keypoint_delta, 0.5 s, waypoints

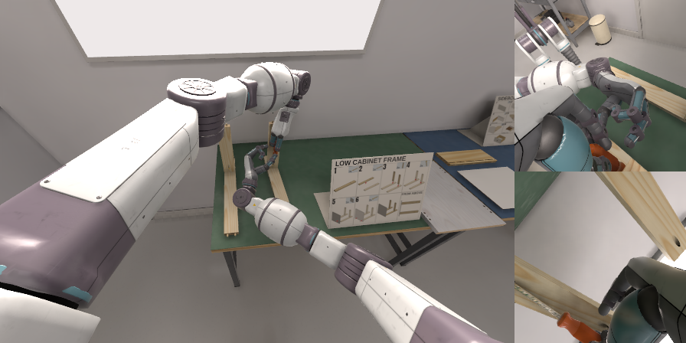R 55 544 652, 79 -28 55, -62 -26 74, 24, tips 22 27 153, 22 89 154, 8 54 92. L 89 501 670, -1 96 26, 28 -25 93, 11, tips 21 -44 153, 34 -71 154, 9 -79 154. Base. Head 2 46. Camera 1538, 0 72 70, 100 0 0

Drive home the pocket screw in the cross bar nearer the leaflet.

R501500501502501496497498503t500500500i500500500m500500500 L504506505501506479485494516t504472489i497514495m500513495 B500500500
